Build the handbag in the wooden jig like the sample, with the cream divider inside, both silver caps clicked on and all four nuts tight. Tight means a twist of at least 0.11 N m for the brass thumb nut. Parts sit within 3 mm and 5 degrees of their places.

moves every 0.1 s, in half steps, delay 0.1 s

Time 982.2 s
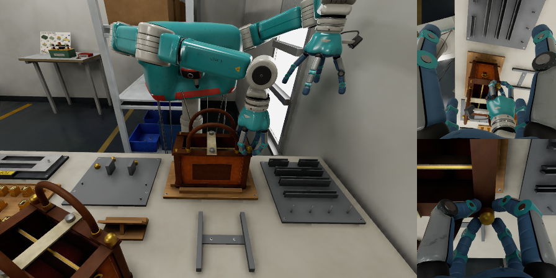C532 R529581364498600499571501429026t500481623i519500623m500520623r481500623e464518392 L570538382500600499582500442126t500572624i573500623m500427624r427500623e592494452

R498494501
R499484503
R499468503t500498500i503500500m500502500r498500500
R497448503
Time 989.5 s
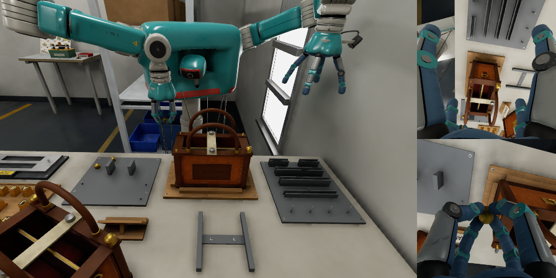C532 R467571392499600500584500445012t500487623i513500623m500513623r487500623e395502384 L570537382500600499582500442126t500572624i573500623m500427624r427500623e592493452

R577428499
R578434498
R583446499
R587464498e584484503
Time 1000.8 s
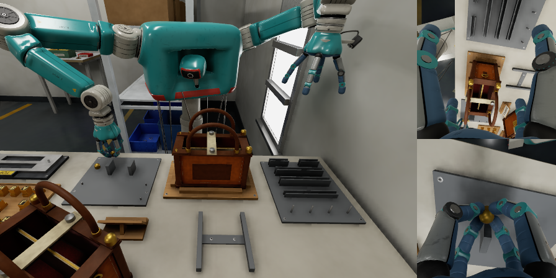C532 R413609396499600500584501446013t500487623i513500622m500514623r487500623e357511408 L570537382500600499582500442126t500572624i573500623m500427624r427500623e592494452

R576440463
R580446462
R582448461
R583448460
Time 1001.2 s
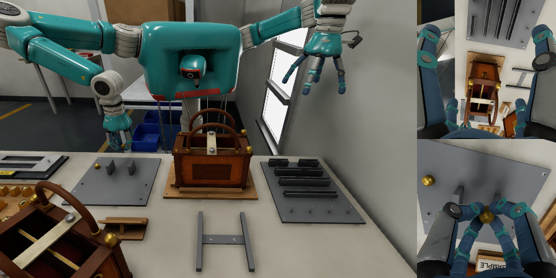C532 R431595387499600500584501446013t500487623i513500622m500514623r487500623e369509396 L570538382500600499582500442126t500572624i573500623m500427624r427500623e592494452

R583448460e569482455
R582448461e571480461
R580448462e568486466
R582446461
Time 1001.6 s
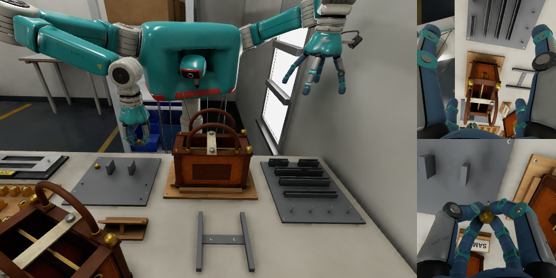C532 R448586379499600500584501446013t500487623i513500622m500514623r487500623e381506389 L570538382500600499582500442126t500572624i573500623m500427624r427500623e592494452

R582446461
R580450462
R573458466
R560470473
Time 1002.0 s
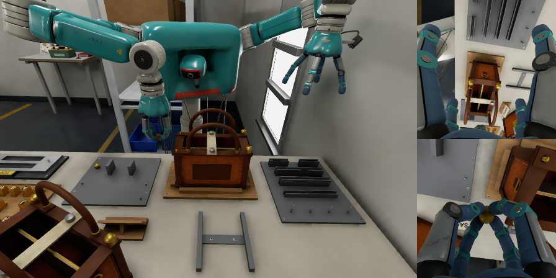C532 R466574370499600500584501446013t500487623i513500622m500514623r487500623e397504383 L570538382500600499582500442126t500572624i573500623m500427624r427500623e592494452

R544496479
R527520488
R514530493
R506526498
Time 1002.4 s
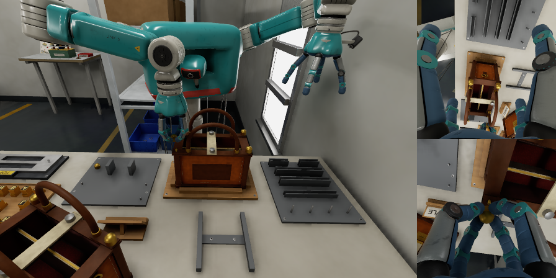C532 R476573365499600500584501446013t500487623i513500622m500514623r487500623e407505380 L570538382500600499582500442126t500572624i573500623m500427624r427500623e592494452

R503512501
R499502503
hold
hold
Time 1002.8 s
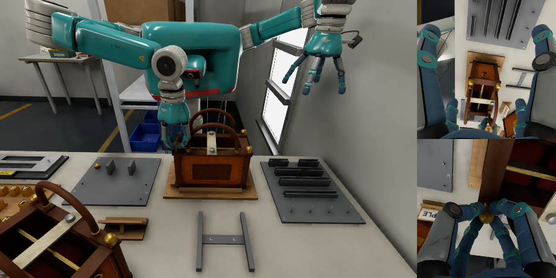C532 R477577364499600500584501446013t500487623i513500622m500514623r487500623e409508380 L570538382500600499582500442126t500572624i573500623m500427624r427500623e592494452

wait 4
R499496503
hold
hold
R499504503499502498500
R499510503
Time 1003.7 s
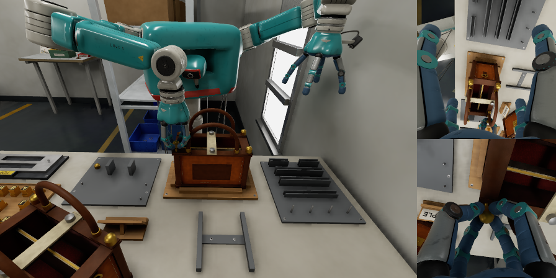C532 R477578364500600500584500445013t500487623i513500622m500514623r487500623e408508380 L570538382500600499582500442126t500572624i573500623m500427624r427500623e592494452

R498514501
R498512501500502500500
R499506503500514500500
R501500502500524500500i490500496m499488494
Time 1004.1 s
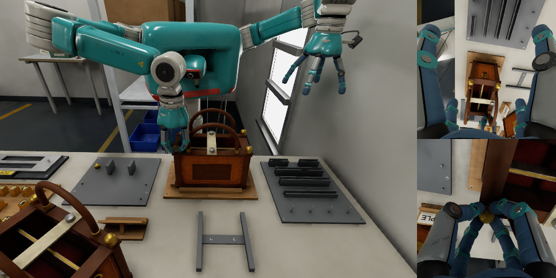C532 R477581364500600500581500441013t500487623i513500622m500514623r487500623e408509379 L570538382500600499582500442126t500572624i573500623m500427624r427500623e592494452

R501500502500526500500t500509495i490500495m499487493e504494500
R499500503500522500500i489500494m499486493r514500493
R499500503500514500500t500511494i487500493m499485492r515500492
Ri486500492m499483491r517500491
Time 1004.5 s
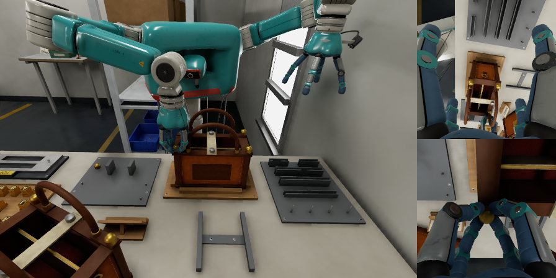C532 R477581364500600500571500430012t500488623i513500622m500513623r487500623e409508380 L570538382500600499582500442126t500572624i573500623m500427624r427500623e592494452

Rt500511494m499484491
Rm499483491
Rt500509496i489500495m499487494r512500494
Rt500503498i496500498m500496498r504500498
Rt500499500i501500500m500501500r499500500
Rt500498500i502500500m500502500r498500500
Rt500497500i503500500m500503500r497500500
Rt500496500i504500500m500504500r496500500
Rt500495500i505500500m500505500r495500500
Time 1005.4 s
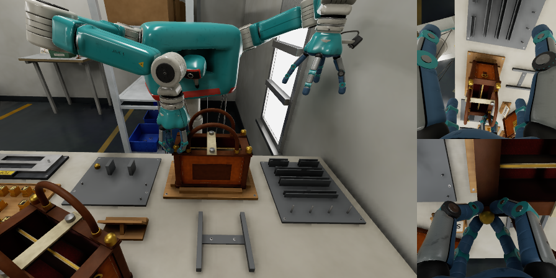C532 R477581364500600500570500429017t500485623i515500623m500516623r485500623e409508380 L570538382500600499582500442126t500572624i573500623m500427624r427500623e592494452

R501496502
Rm500502500
hold
R499494503t500499500
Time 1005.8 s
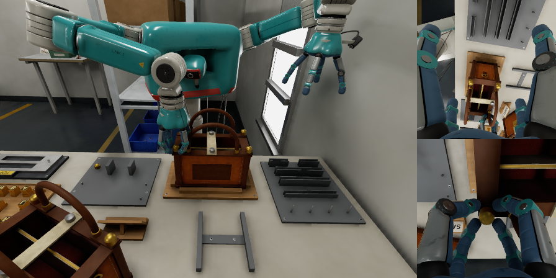C532 R477581364500600500570500429026t500481623i520500623m500520623r480500623e409508380 L570538382500600499582500442126t500572624i573500623m500427624r427500623e592494452

R499484503
R499474503t500497500i503500500m500503500r497500500
R495460504
R487454505499498503500m500502500
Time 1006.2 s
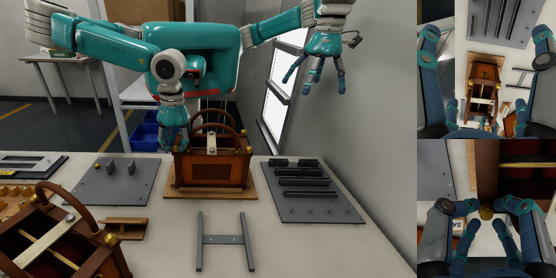C532 R477578364500600500570500429027t500479623i520500623m500520623r480500623e408507380 L570538382500600499582500442126t500572624i573500623m500427624r427500623e592494452

R473466508r499500500
R460486513500496500500
R451502516
R447516518500496500500
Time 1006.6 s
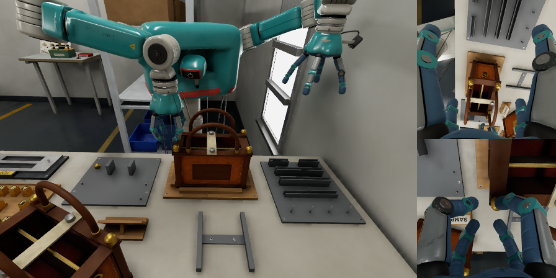C532 R472572366499600499572500430031t500477623i523500623m500522623r477500623e403504382 L570538382500600499582500442126t500572624i573500623m500427624r427500623e592494452

R435528520500494500500
R420536526500494500500e432504523
R412542528500494500500
R411542529500492500500
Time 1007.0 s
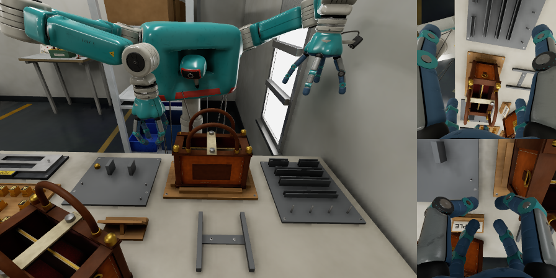C532 R457578370499600499574500433032t500477623i523500623m500522623r477500623e389505385 L570538382500600499582500442126t500572624i573500623m500427624r427500623e592494452

R410542527500492500500
R414542526500494500500
R412542527500494500500
R411542529500494500500
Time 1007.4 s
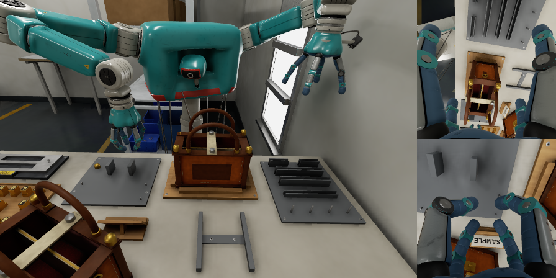C532 R438588376500600499578500437032t500477623i523500623m500522623r477500623e373507394 L570538382500600499582500442126t500572624i573500623m500427624r427500623e592493452

R412542528500492500500
R412542527501492502500
R414542526501494502500
R418546526500494500500
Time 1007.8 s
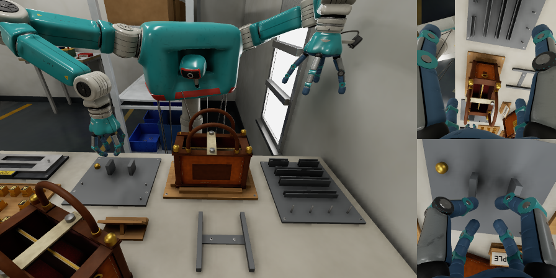C532 R418598382499600499581500441032t500477623i523500623m500522623r477500623e360508406 L570537382500600499582500442126t500572624i573500623m500427624r427500623e592493452

R429550522500494500500
R444552517500496500500
R462540512500498500500
R477524507500498500500
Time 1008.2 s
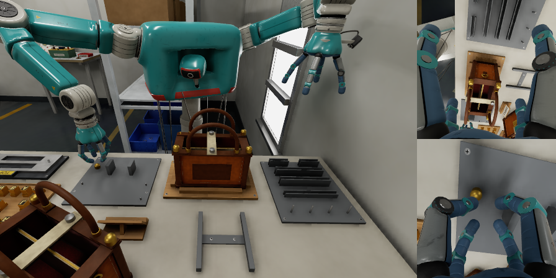C532 R401611387500600500584500445032t500477623i523500623m500522623r477500623e354509414 L570537382500600499582500442126t500572624i573500623m500427624r427500623e592493452

R489510504
hold
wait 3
R502498499
hold
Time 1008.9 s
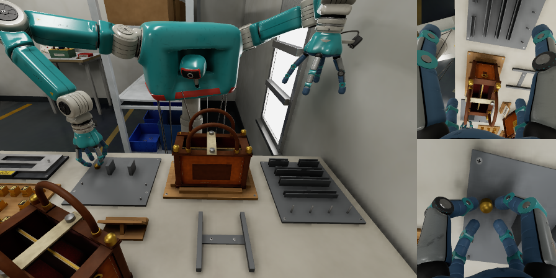C532 R399613388500600500584500446032t500477623i523500623m500522623r477500623e354510413 L570537382500600499582500442126t500572624i573500623m500427624r427500623e592493452

hold
hold
R498506501
R498518501
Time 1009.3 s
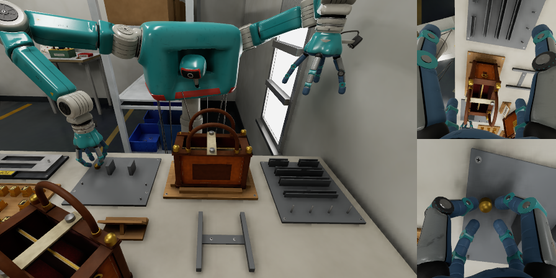C532 R399614388500600500584500446032t500477623i523500623m500522623r477500623e354510413 L570537382500600499582500442126t500572624i573500623m500427624r427500623e592493452

R499522503
R499520503
hold
R499502503
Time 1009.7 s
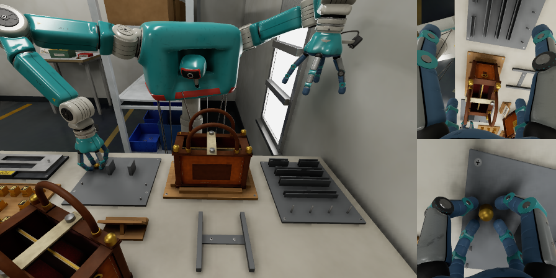C532 R399618388500600500584500446032t500477623i523500623m500522623r477500623e355512411 L570538382500600499582500442126t500572624i573500623m500427624r427500623e592493452

hold
Rt500505500i496500500m500495500r505500500
hold
Rm500495500r505500500
Rt500505500i496500500m500494500r505500500
